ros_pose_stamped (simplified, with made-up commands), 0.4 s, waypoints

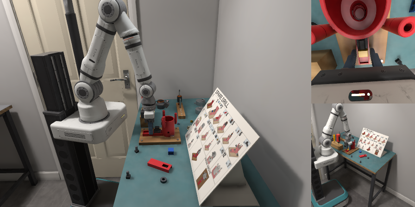R 377 17 47, 1 0 -100, 26 -97 1, 36. Camera 667 -790 564, -28 88 -39, 96 28 -5
pose: {position: {x: 0.3773, y: 0.0173, z: 0.0470}, orientation: {x: 0.991, y: 0.130, z: 0.004, w: 0.002}}
gripper: {position: 0.0359}

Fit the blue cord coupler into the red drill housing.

pose: {position: {x: 0.3759, y: 0.0040, z: 0.0788}, orientation: {x: 0.972, y: 0.236, z: 0.000, w: 0.000}}
gripper: {position: 0.0409}
